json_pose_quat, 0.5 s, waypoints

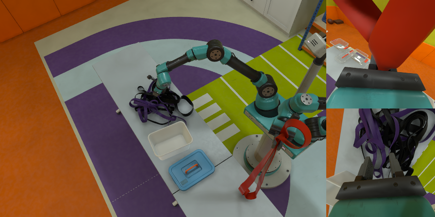R 633 -662 237, 20 -36 -91, -86 -50 1, 42. L 561 226 761, 90 44 -4, 44 -90 0, 11. Camera 1119 397 1805, -24 -49 -84, -82 57 -10
{"right": {"position": [0.633, -0.662, 0.237], "rotation": [0.107, 0.848, -0.487, 0.181], "gripper": 0.042}, "left": {"position": [0.561, 0.226, 0.761], "rotation": [0.159, -0.702, -0.163, -0.675], "gripper": 0.011}}

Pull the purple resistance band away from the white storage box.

{"left": {"position": [0.561, 0.226, 0.762], "rotation": [0.160, -0.702, -0.163, -0.675], "gripper": 0.007}}
